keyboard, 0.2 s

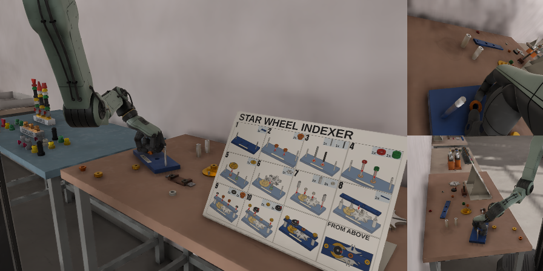R -219 425 1240, 0 100 2, 96 0 -26, 8, tips 21 35 129, 25 71 127, 8 53 80, -14 50 72. Base. Camera 442, 0 27 96, 100 1 0

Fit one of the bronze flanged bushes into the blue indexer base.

> a1 f2 x8
